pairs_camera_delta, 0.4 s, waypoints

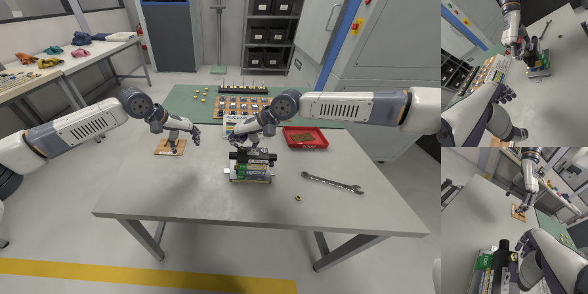R 78 8 596, 0 73 68, -90 -29 31, 15, tips 18 26 106, 17 68 108, 7 43 74, -10 40 66, -21 39 60. L -125 -4 596, 0 73 68, -85 36 -38, 71, tips 15 -4 125, 21 -89 126, 4 -89 126, -12 -90 122, -28 -92 108. Base. Head -2 43. Camera 532, 0 -73 -68

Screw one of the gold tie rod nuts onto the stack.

R: position x=-2 y=+0 z=+0 rotation rx=-0.1 ry=-30.6 rz=-28.7 thumb thumb_x=-1 thumb_y=+0 thumb_z=+0 index index_x=+0 index_y=+0 index_z=+0 middle middle_x=+0 middle_y=+0 middle_z=+0 ring ring_x=+0 ring_y=+1 ring_z=-1 little little_x=+0 little_y=+0 little_z=+0 | L: position x=+0 y=+0 z=+0 grip=+1 thumb thumb_x=+0 thumb_y=+0 thumb_z=+0 index index_x=+0 index_y=+0 index_z=+0 middle middle_x=+0 middle_y=+0 middle_z=+0 ring ring_x=+0 ring_y=+0 ring_z=+0 little little_x=+0 little_y=+0 little_z=+0 | base forward=+0 left=+0 turn_left=+0.0
